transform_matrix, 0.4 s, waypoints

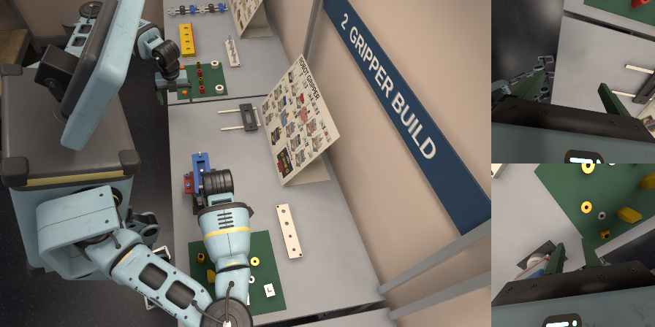R 330 -237 124, 0 1 -100, -61 -79 0, 33. L 358 303 129, 0 0 -100, 97 -25 0, 102. Base. Camera 217 -607 971, 26 51 -82, 91 -41 3
right matrix: 0.789 -0.614 -0.003 0.330 -0.614 -0.789 0.005 -0.237 -0.006 -0.002 -1.000 0.124; gripper: 0.033
left matrix: 0.248 0.969 0.004 0.358 0.969 -0.248 -0.002 0.303 -0.001 0.005 -1.000 0.129; gripper: 0.102
base: 0.000 0.000 0.000

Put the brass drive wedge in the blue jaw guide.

right matrix: 0.816 -0.579 -0.004 0.330 -0.579 -0.816 0.006 -0.244 -0.007 -0.002 -1.000 0.102
left matrix: 0.248 0.969 0.004 0.358 0.969 -0.248 -0.002 0.304 -0.001 0.004 -1.000 0.129
